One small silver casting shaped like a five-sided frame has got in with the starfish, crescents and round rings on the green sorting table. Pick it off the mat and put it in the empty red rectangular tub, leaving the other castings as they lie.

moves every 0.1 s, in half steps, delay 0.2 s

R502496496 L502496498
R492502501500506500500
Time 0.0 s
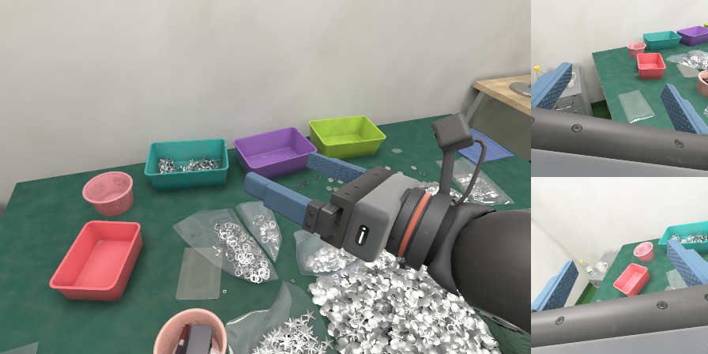C541 R506554315424512564564530571110e629641294 L366587211496513599596529500110e414664076

R481512508500518500500
R470524516500528498500 L500498496
R460530521500536498500
R459532525500538496500
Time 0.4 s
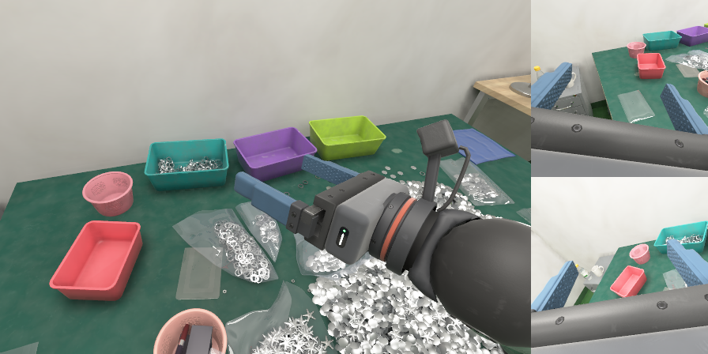C541 R502557318431513571571529564110e629635297 L366587211496513599596529500110e414664076

R461534527500540496500
R469532526501536494500
R477526523501530492500e483366540
R482524520501526492500e482360532
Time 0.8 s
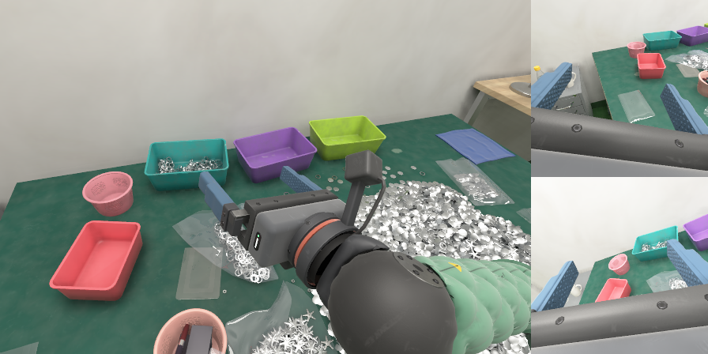C541 R493565324453514587587527542110e627612307 L366587211496513599596529500110e414664076

R486520518503522490500
R492516515503518490500
R495514513501514490500
R500512516501514492500e483318496
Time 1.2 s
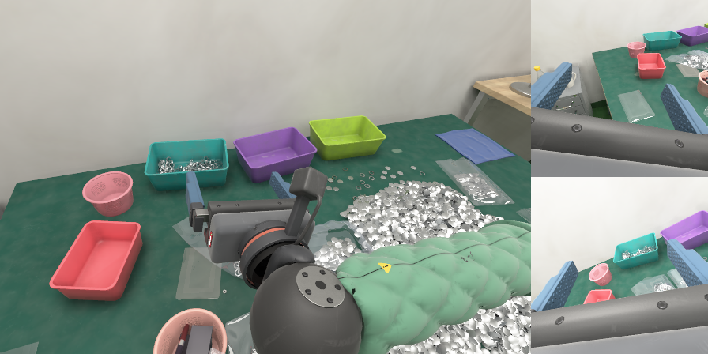C541 R490570328469515594594520527110e625585312 L366587211496513599596529500110e414664075

R500514518503514490500
R503520526506520483500
R506530536507524475500
R513534543509524471500 L502498498
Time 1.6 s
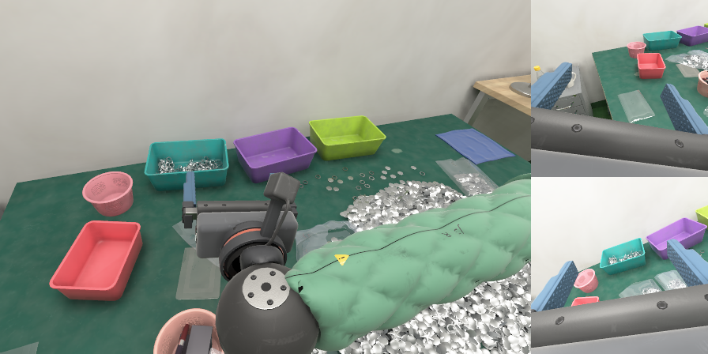C541 R489573332479514597597514519110e623561311 L366587211496513599596529500110e414664076

R524536548508522469500
R541536554510518467500
R555536556512516466460
R570536560514510468460
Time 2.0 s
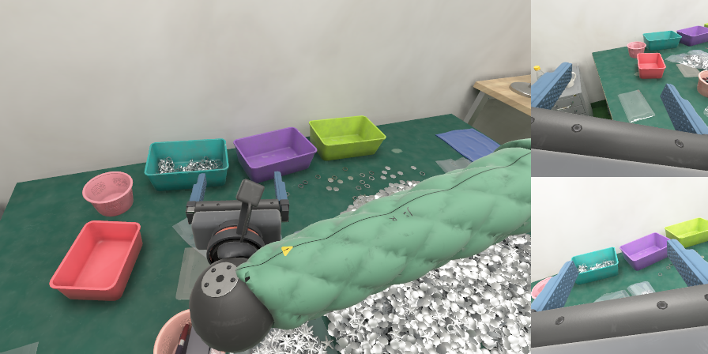C541 R494582343500509600599489501110e613540310 L366587211496513599596528500110e414664076

R578536563515506470460e525484487
R582534563511502477474e526464479
R583530559510498483500e521446471
R587530556509494489500e520444467
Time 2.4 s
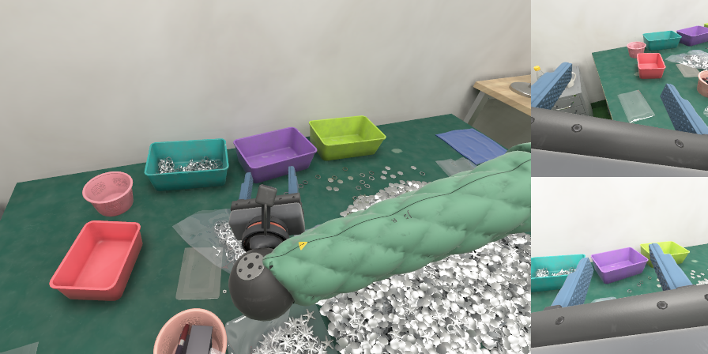C541 R509590357506499600595469494066e619535306 L367587211496513599596529500110e414664075

R589530556505492495500e520448467
R589530556502488500500
R589530556498486504500
R591530558497484508500
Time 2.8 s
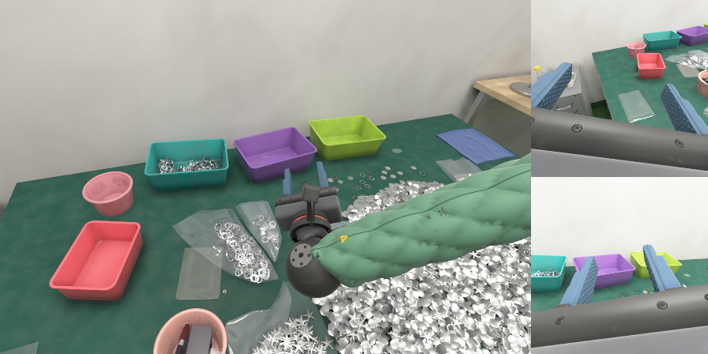C541 R527597369500494600594465498056e625521297 L366587211496513599596529500110e414664075

R591528556495484513500
R589528554492482515500
R589530556490480517500
R585532554486478518500
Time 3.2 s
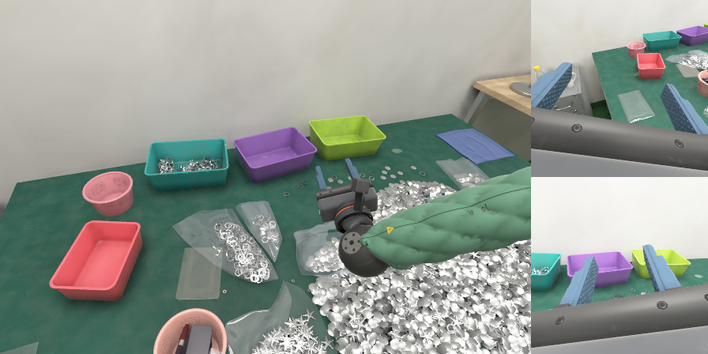C541 R544603380489496599595471509056e630515291 L366587211496513599596529500110e414664076

R585534558484478520500
R585536558480478520500
R581544557476478519500
R575548558471480513500e530530498
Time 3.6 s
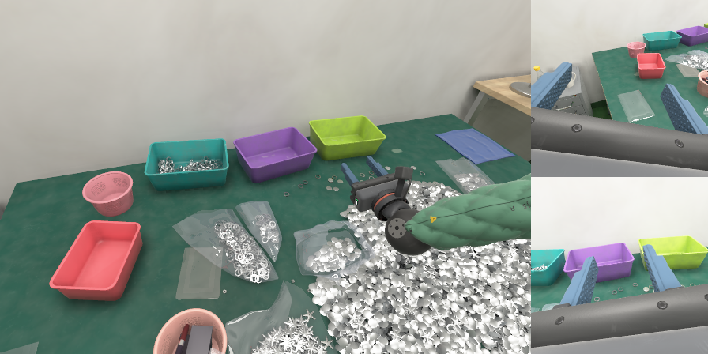C541 R563612394472504596595488528056e640514284 L366587211496513599596529500110e414664075

R567554558469480510500e527538505
R559558553466482506500e525544509
R552564550466484500500
R542566545465488492500
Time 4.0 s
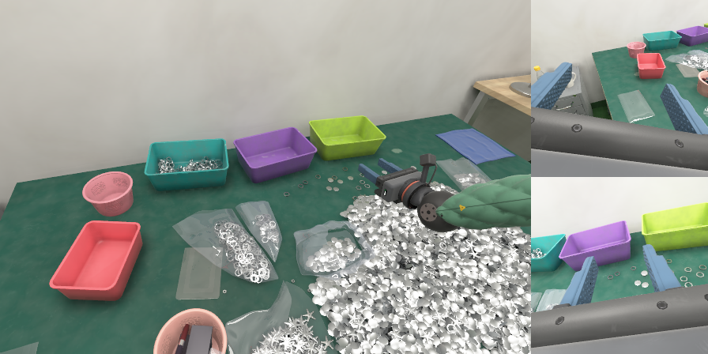C541 R578624407457521588590504543056e647520283 L366587211496513599596529500110e414664075

R531566541464490484500
R522564532467492480500
R517558526471494477500e515570522
R510544517478496481500e518570516
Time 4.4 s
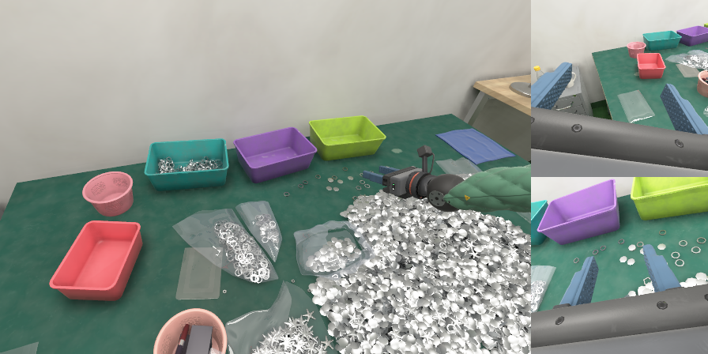C541 R584637415454543577587508548056e651528285 L366587211496513599596529500110e414664075

R507530511484498486500
R505520505489500489500
R500518504491498491500
R500520504491498489500
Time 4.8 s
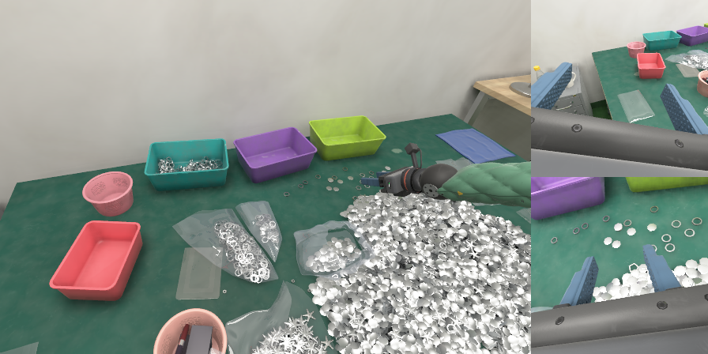C541 R586647419458559569587504549056e657541287 L366587211496513599596529500110e414665075

R499522506489498489500
R501528506486498488500
R498526504488498487500
R502512502
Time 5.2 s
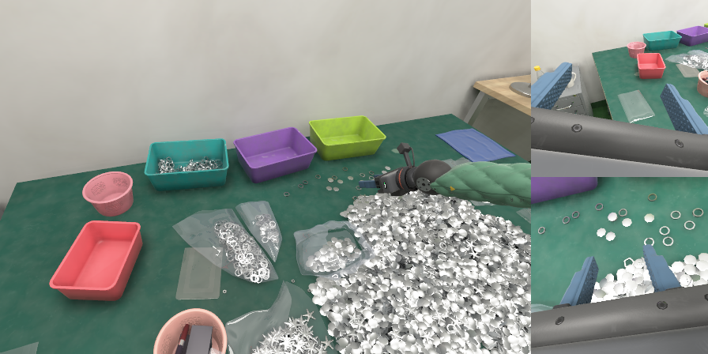C541 R586653421462569562586501551056e658552288 L366587211496513599596529500110e414664075

hold
R502494496500500500500
hold
R502496498
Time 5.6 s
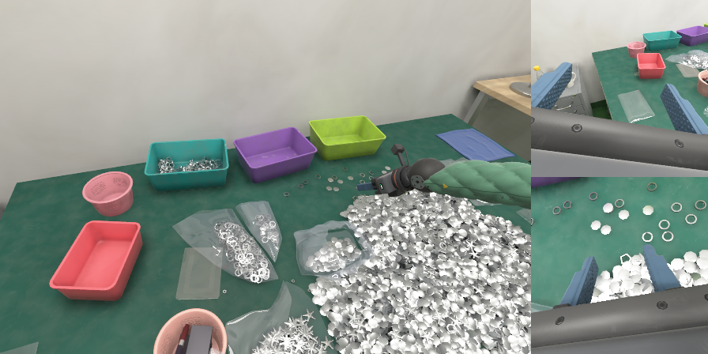C541 R586655421465572560586500551056e657553290 L366587211496513599596529500110e414664075

hold
R500496498
R496504498500500500478
R484520504
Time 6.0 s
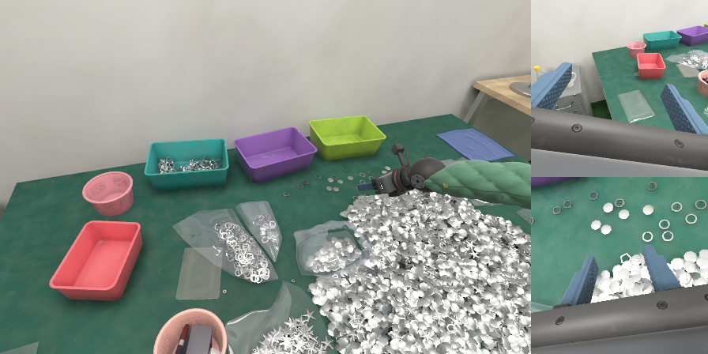C541 R586655421465572560586500551056e657553290 L366587211496513599596529500110e414664075

R473538509502500500500
R471546511502502502500
R473546507502502502500
R481542506
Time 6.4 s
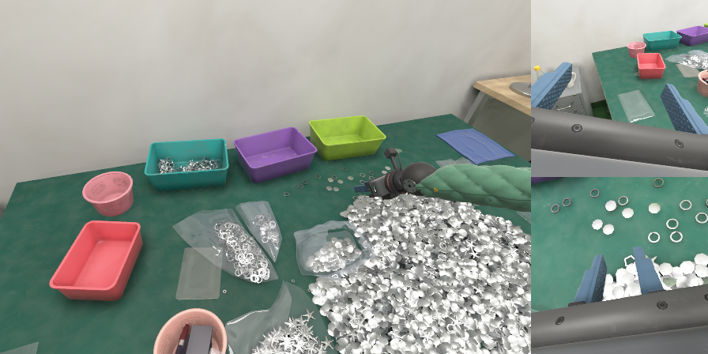C541 R582663423465571560586500551034e652556294 L366587211496513599596529500110e414664075

R486540502
R494536501502502500500
R500526498
R502516496
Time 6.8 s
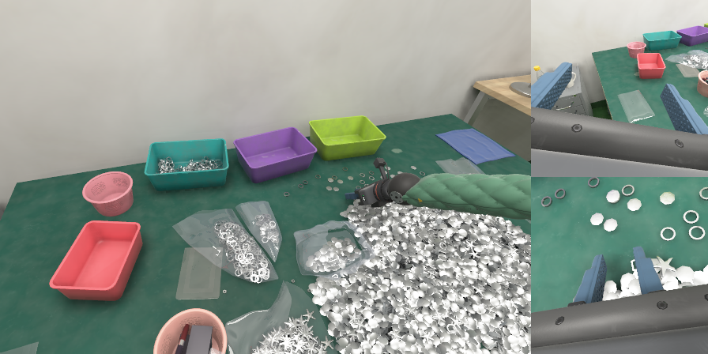C541 R579672425465571561587500550034e647559299 L366587211496513599596529500110e414664075

R500506496
hold
hold
hold
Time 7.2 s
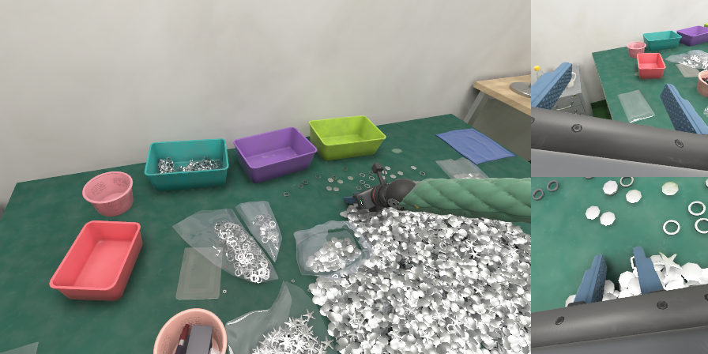C541 R579675425465571562587500550034e645560300 L366587211496513599596529500110e414664075

hold
hold
R499494494
R501492494
R501492494
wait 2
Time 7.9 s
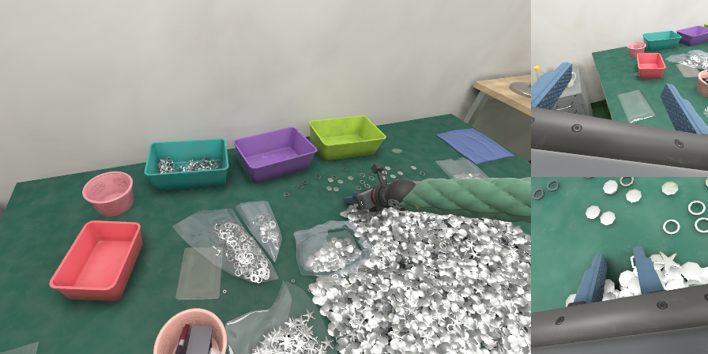C541 R579674424465571562587500550034e646559299 L366587211496513599596529500110e414664075

hold
R498498498
R494498499
R490498503500498502500
R489496509
R486496514
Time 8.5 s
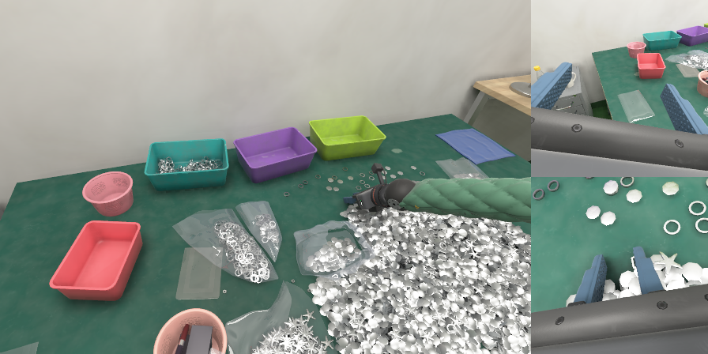C541 R578674424465571562587500550034e645561300 L366587211496513599596529500110e414664075

R484496514
R486496514
R489498511
R494490503
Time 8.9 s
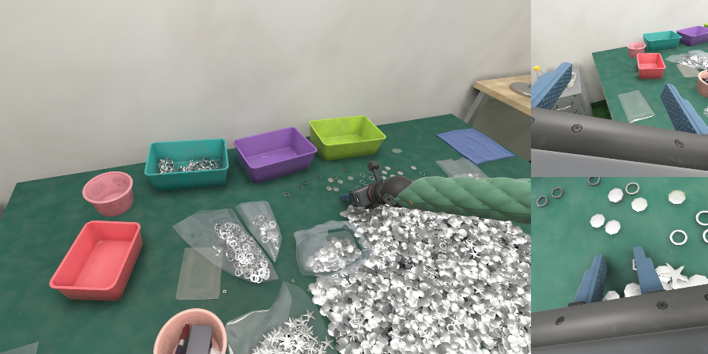C541 R575674428464570561586500550034e644564301 L366587211496513599596529500110e414664075

R500482498
R512478503
R521484508
R525494511
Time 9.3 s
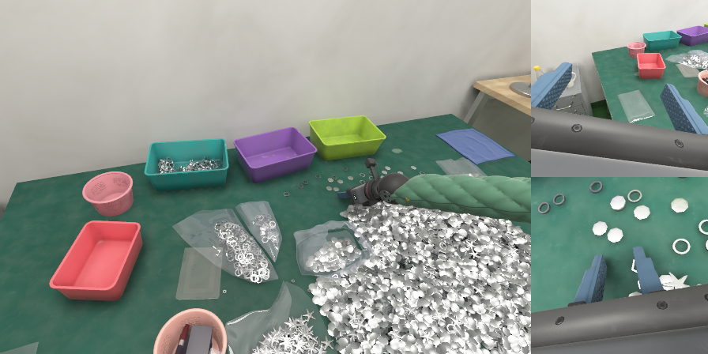C541 R575673429464570561586500550034e645564301 L366587211496513599596529500110e414664075

R521504510
R513512505
R504514500
R502508498
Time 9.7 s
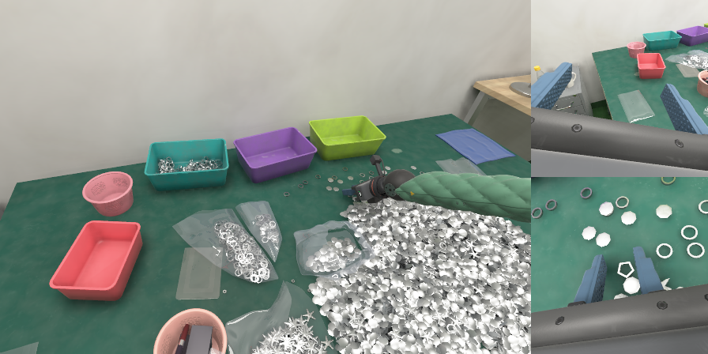C541 R579673432464570561586500551034e645567301 L366587211496513599596529500110e414664075

hold
hold
hold
R504494496500494498500
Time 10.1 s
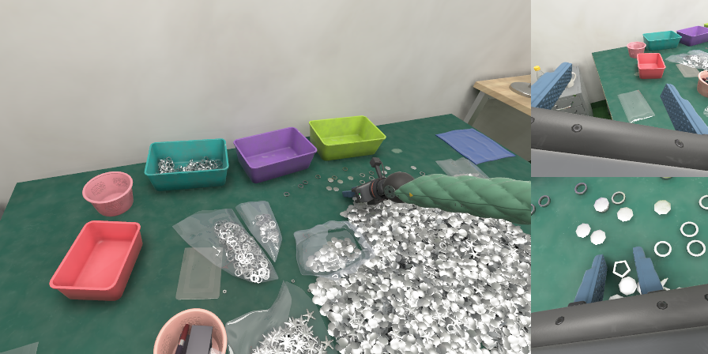C541 R579675432464570561586500551034e645567301 L366587211496513599596529500110e414664075

R503490494500486498500
R501490494500478500500e508536499
R499492492500474500500e504534500
R499494492500474500500e498534504
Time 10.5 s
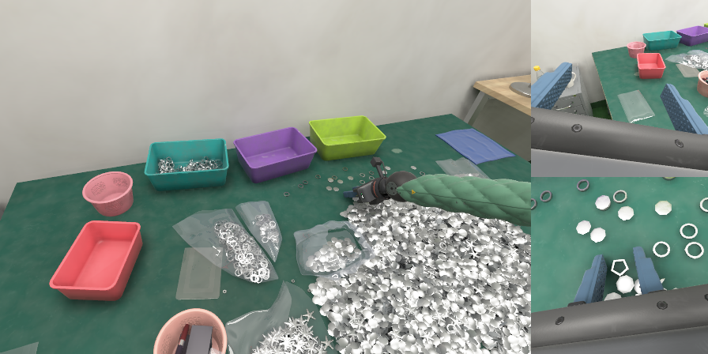C541 R580674431461571559583500556034e647569300 L366587211496513599596529500110e414664075

R499498492500474500500e495532505
R500500496500484500500
R500502496
R502500498
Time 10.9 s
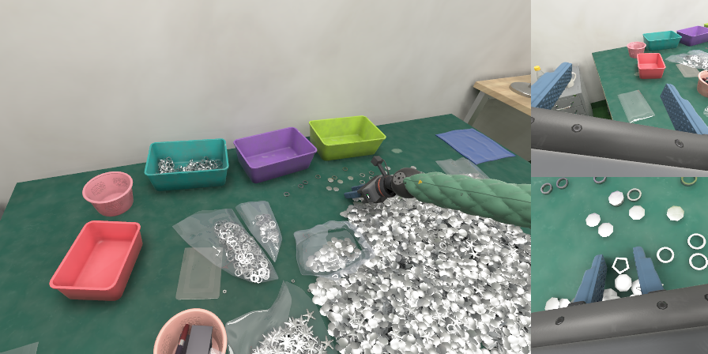C541 R579675431451571550571500570034e649574299 L366587211496513599596529500110e414664075

hold
hold
hold
R502500498500500500496
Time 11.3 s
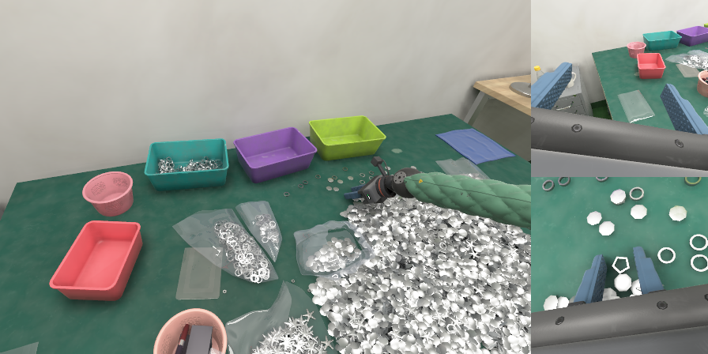C541 R579675430450571550571500571035e649575299 L366587211496513599596529500110e414665075

hold
hold
R500500498500500498496
hold
R502500498500500500496
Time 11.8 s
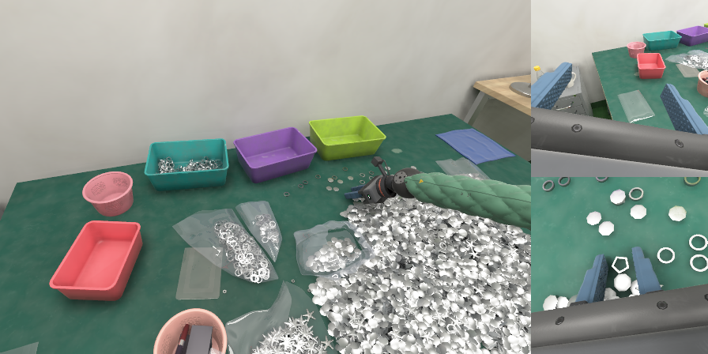C541 R579675430450571550571500571028e649575299 L366587211496513599596529500110e414665075

R502500498500500500500
R502500500500500498496
R502500500
R502500500500502500496
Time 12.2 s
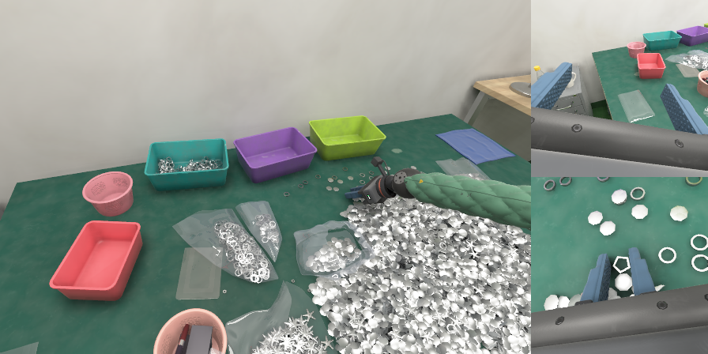C541 R579675430450571550570500571021e649576299 L366587211496513599596529500110e414664075

hold
R502500500500500498496
R502492500500500498500
R502478500
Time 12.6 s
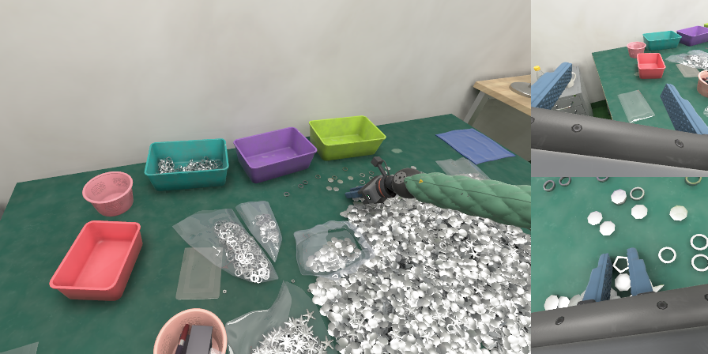C541 R579675430450571550571500571020e649576299 L366587211496513599596529500110e414664075

R502454498
R502426496
R499430494
R500460496
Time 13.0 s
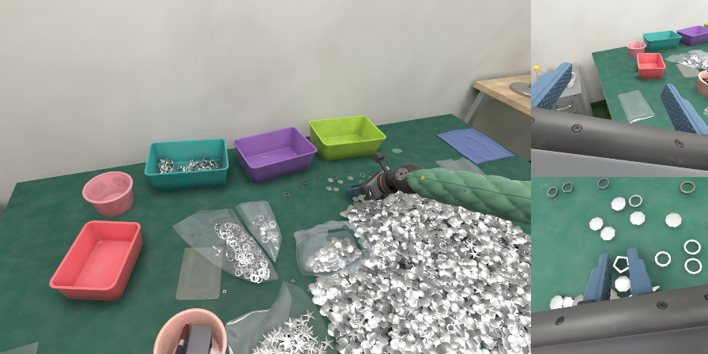C541 R580667431450571550571500571020e651572297 L366587212496513599596529500110e414665075

hold
hold
hold
hold
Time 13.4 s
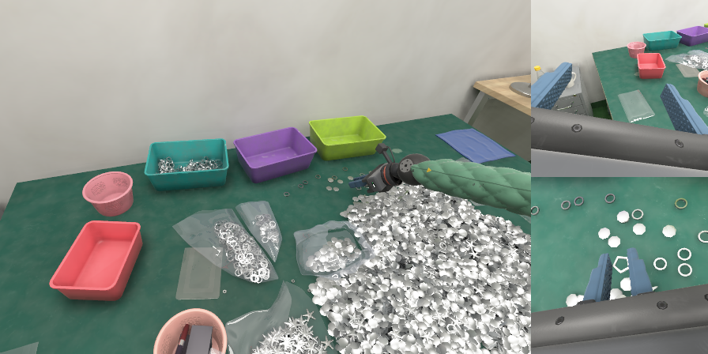C541 R579663431450571550571500571020e652570297 L366587211496513599596529500110e414665075

hold
hold
R502494498
hold
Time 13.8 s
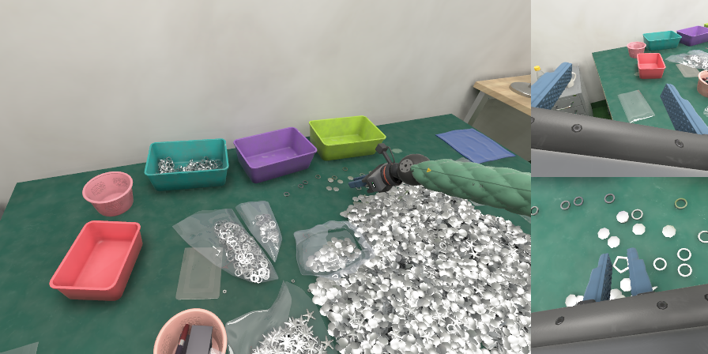C541 R579663430450571550571500571020e652570297 L366587211496513599596529500110e414665075

hold
hold
R497462494502498500500
R491430491
R478404486500496500500
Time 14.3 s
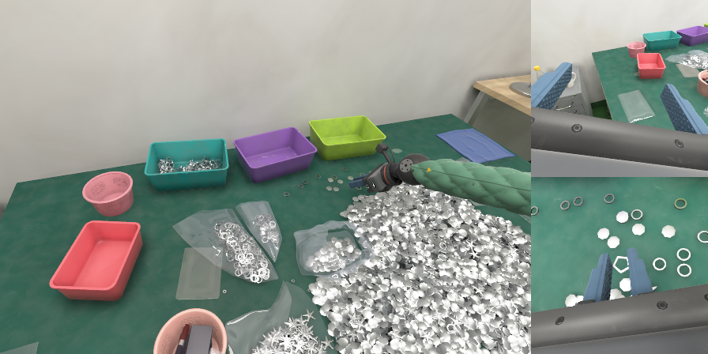C541 R579661430450571550570500571020e653569296 L366587211496513599596529500110e414665075

R463396480500494500500e505478493
R442404473500494500500e502484496
R426420467500496502500e491482505
R409446460498494500500e479486513
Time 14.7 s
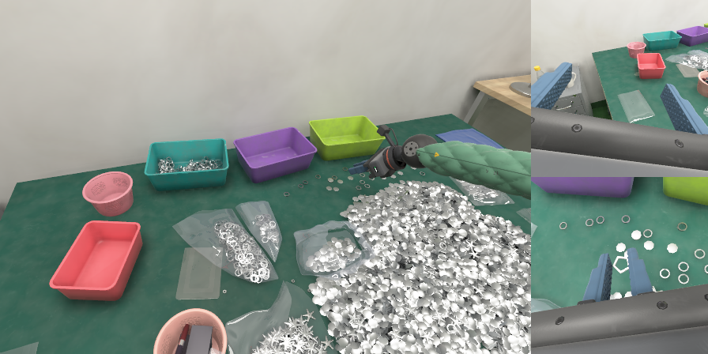C541 R572641427449571549568499573020e656562293 L366587211496513599596529500110e414664075

R398464458500494500500e472492519
R394482454500494500500e469504524
R394490454500496502500
R394492452500494502500
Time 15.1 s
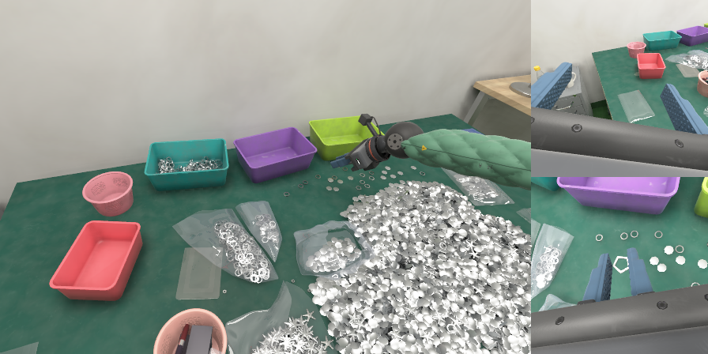C541 R552634419447571546565499576020e653559295 L366587211496513599596529500110e414664075

R392496452
R394496452500494500500
R394496452500494500500
R394494454500494500500
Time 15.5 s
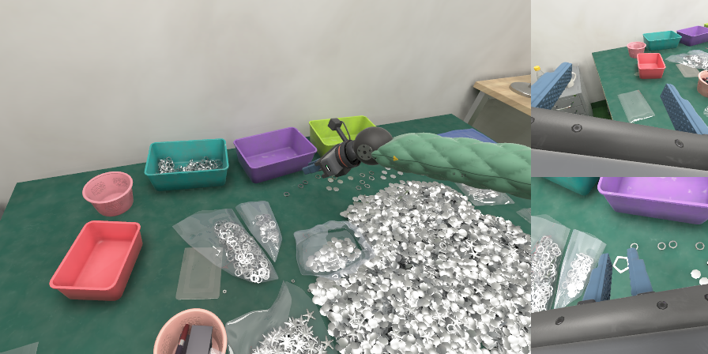C541 R532634411446571545563500577020e648559298 L366587211496513599596529500110e414664075

R394496454500494502500
R396496454
R396496452500496500500
R394494452502494500500
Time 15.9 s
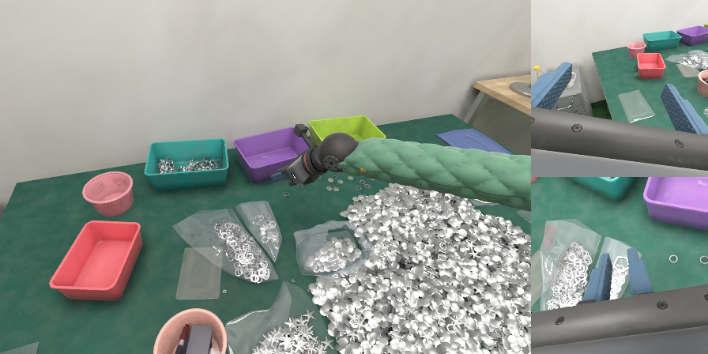C541 R507634401443571542560500580020e639566305 L366587211496513599596529500110e414664075

R392496452502494500500
R394496454500496500500
R396496454500496500500
R394494452500494500500
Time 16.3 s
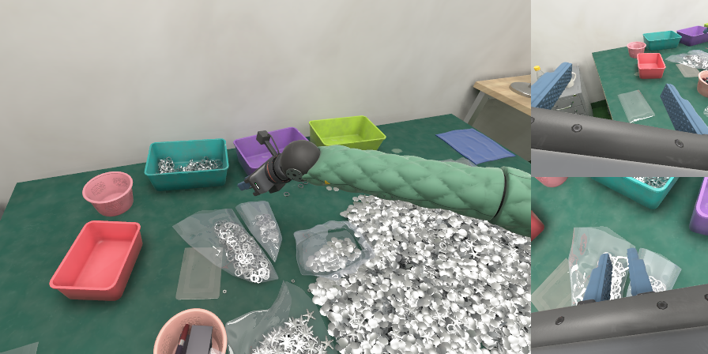C541 R487634393443571541557499582020e631574309 L366587211496513599596529500110e414664075

R394496452500494500500
R396496454500496498500e408568525
R394496454498496496500e396560524
R394494452497496494500e388560521
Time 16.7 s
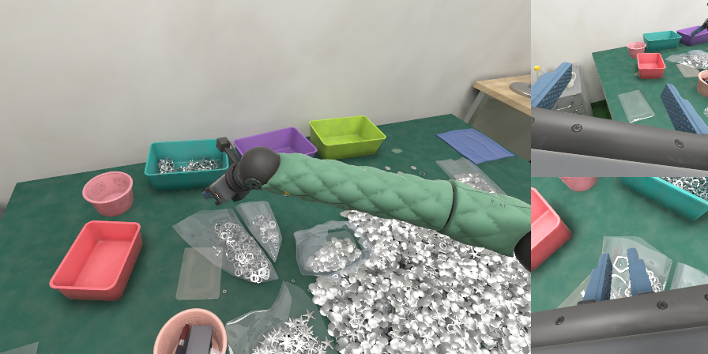C541 R465634384441572538554500584020e617587315 L366587211496513599596529500110e414664075

R394496452495496493500
R394498452495494491500
R394498454495494491500
R394500454495496491500
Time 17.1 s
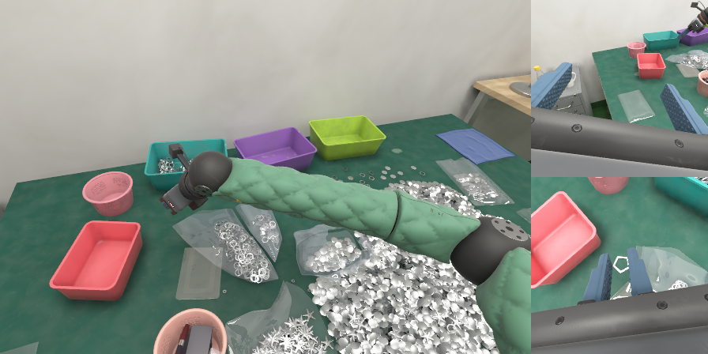C541 R440634374444576533551500586020e592601319 L366587211496513599596529500110e414664075

R394504452495496491500
R398512454497496490500
R400520455497496490500
R407524459497496494500
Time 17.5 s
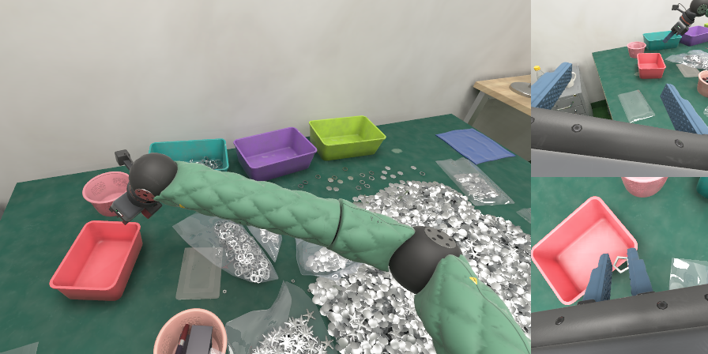C541 R418636365449581528548500588020e568608319 L366587211496513599596529500110e414664075

R419526463498496496500
R436526471500496498500
R453522479
R477510489 L502496498
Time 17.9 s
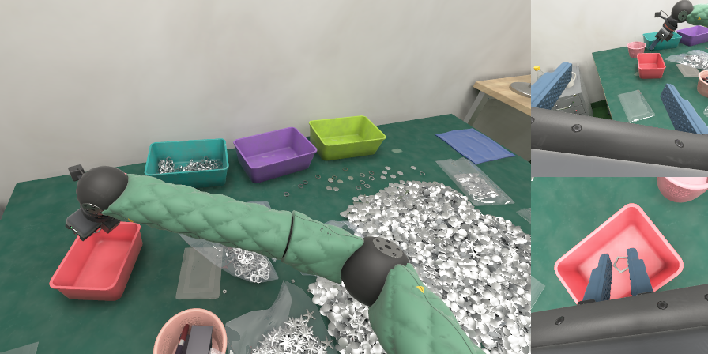C541 R400642358451584525545499589020e550612316 L366587211496513599596529500110e414664075

R493500493
hold
hold
hold
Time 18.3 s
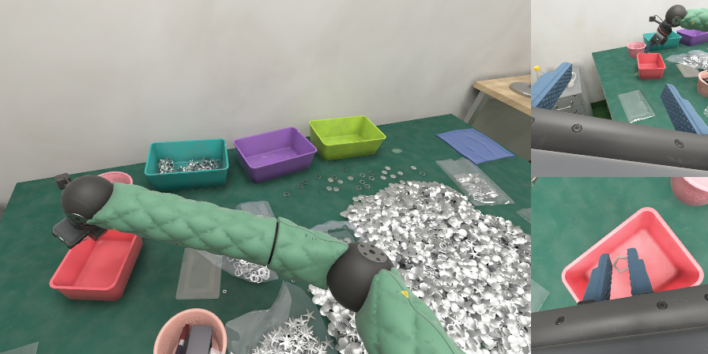C541 R397644357451584525545499589020e547613316 L366587211496513599596529500110e414664075

R500496498
hold
R500498500
L502496496
R500496498
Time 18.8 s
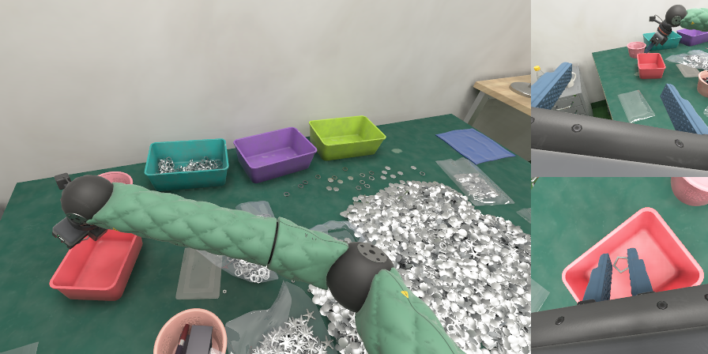C541 R397644357451584525545499589020e547613315 L366587211496513599596529500110e414664075

hold
hold
R500524500495500491500
R500554500490498483500
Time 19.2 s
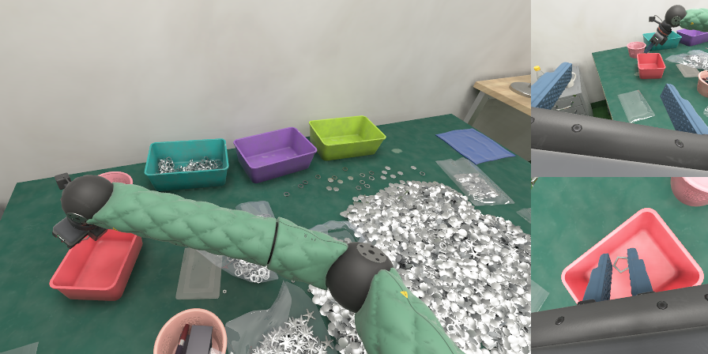C541 R396645357451584525545499589020e547613315 L366587211496513599596529500110e413664075

R500578498490500481500
R500580500494500485500
R502576500497500490500
R502566498
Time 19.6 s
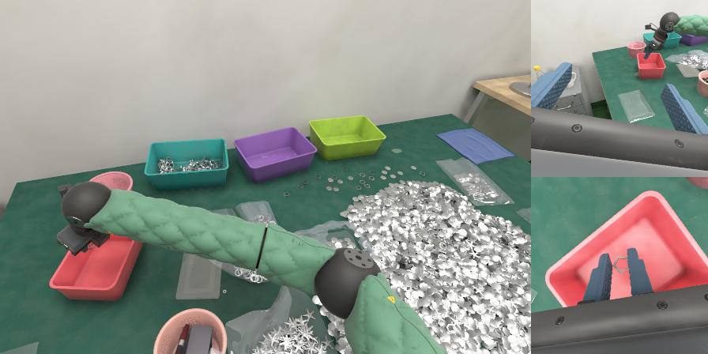C541 R396657357460589520545500590020e542615314 L366587211496513599596528500110e414664075

R504552498
R502540498
R502524498 L502498498
R502514496
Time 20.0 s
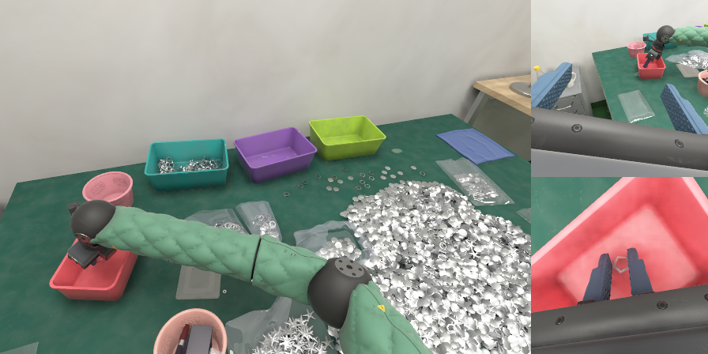C541 R396671358462591519544500590020e539621311 L366587211496513599596529500110e414664075

hold
hold
R500496498
R500496498
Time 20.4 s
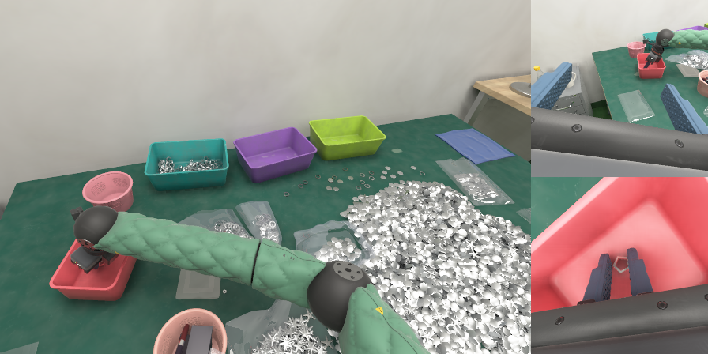C541 R396674358463591519544500590020e539621311 L366587211496513599596529500110e414664075

R500496498500500500517
hold
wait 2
R502490498
R504468496
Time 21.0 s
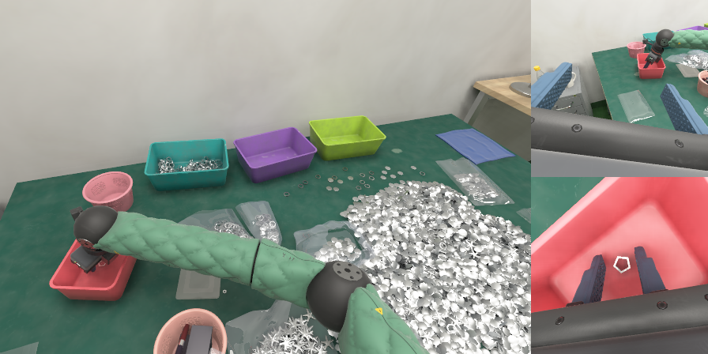C541 R396674358463591519544500590037e539622311 L366587211496513599596529500110e414664075

R504440496500500502500
R507410495500500504500e497470508 L502496496
R513392494503502506540
R521382489508500513540
